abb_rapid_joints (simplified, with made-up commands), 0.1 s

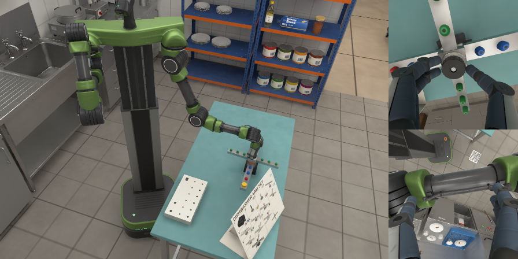R joints -4 81 128 -3 111 2, 253 -201 1658, 0 0 -100, 100 0 0, 126, tips 0 -75 146, 12 74 147, -12 74 147. L joints 59 18 75 -37 -80 -106, 297 698 994, 1 -1 -100, -64 77 -1, 42, tips 0 30 145, 12 -29 147, -12 -29 147. Torso joints 844. Base. Camera 1565 55 2451, -72 14 -68, 16 99 3
T_ROB_R: MoveAbsJ [-4.4,81.0,128.5,-3.0,110.6,2.3], v10, fine, tool0;
T_ROB_R: g_MoveTo 126.1;
T_ROB_R: Set_thumb [0.0,-74.9,145.6];
T_ROB_R: Set_index [11.5,73.6,146.7];
T_ROB_R: Set_middle [-11.5,73.6,146.7];
T_ROB_L: MoveAbsJ [58.7,17.9,74.8,-37.3,-80.0,-106.3], v10, fine, tool0;
T_ROB_L: g_MoveTo 42.2;
T_ROB_L: Set_thumb [0.0,30.4,145.0];
T_ROB_L: Set_index [11.5,-28.8,146.7];
T_ROB_L: Set_middle [-11.5,-29.0,146.8];
Set_torso [844.0];
Set_base [0.0,0.0,0.0];

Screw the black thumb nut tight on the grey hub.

T_ROB_R: MoveAbsJ [-4.4,81.1,128.5,-3.0,110.5,2.3], v10, fine, tool0;
T_ROB_L: MoveAbsJ [58.5,26.2,62.1,-38.4,-100.7,-74.4], v600, fine, tool0;
T_ROB_L: g_MoveTo 42.3;
T_ROB_L: Set_thumb [0.0,30.5,145.0];
T_ROB_L: Set_index [11.5,-28.9,146.7];
T_ROB_L: Set_middle [-11.5,-29.1,146.7];
Set_base [0.1,0.0,0.0];
